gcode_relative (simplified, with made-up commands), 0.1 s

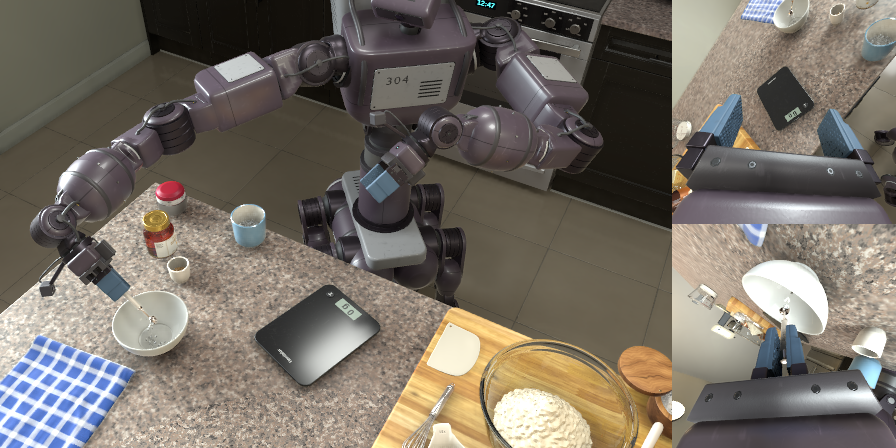R 604 -712 1033, 47 58 -66, -80 -4 -60, 9. L 572 -195 1191, 26 -80 -55, -84 10 -54, 94. Camera 1520 -473 2044, -70 15 -70, 20 98 1

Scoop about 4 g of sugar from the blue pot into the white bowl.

T1 G91 G1 X-0.1 Y-0.8 Z1.1 A-0.3 B-0.7 C1.3 S0.0
T2 G91 G1 X0.0 Y0.1 Z0.0
